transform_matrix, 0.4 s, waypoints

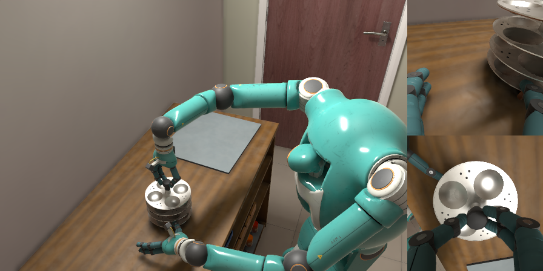R 576 -170 174, 2 0 -100, 67 -74 2, 21, tips 0 -19 145, 12 18 146, -12 20 146. L 632 -53 37, 45 -78 -44, -86 -50 1, 126, tips 0 75 145, 12 -74 147, -12 -74 147. Base. Camera 627 840 1091, -15 -80 -58, -98 20 -3
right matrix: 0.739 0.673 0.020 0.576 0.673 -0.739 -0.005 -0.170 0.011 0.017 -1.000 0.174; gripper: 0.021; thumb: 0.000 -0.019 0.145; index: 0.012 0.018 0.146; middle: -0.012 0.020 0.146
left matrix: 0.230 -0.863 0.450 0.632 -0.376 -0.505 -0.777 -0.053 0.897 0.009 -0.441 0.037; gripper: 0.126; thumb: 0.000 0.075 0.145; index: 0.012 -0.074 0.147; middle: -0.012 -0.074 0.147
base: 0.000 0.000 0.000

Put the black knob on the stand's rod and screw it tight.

right matrix: 0.995 -0.098 0.019 0.577 -0.098 -0.995 -0.010 -0.170 0.020 0.008 -1.000 0.172; gripper: 0.006; thumb: 0.000 0.010 0.130; index: 0.012 -0.005 0.136; middle: -0.012 -0.005 0.136
left matrix: 0.224 -0.864 0.451 0.631 -0.385 -0.504 -0.773 -0.052 0.895 -0.001 -0.446 0.034; thumb: 0.000 0.074 0.147
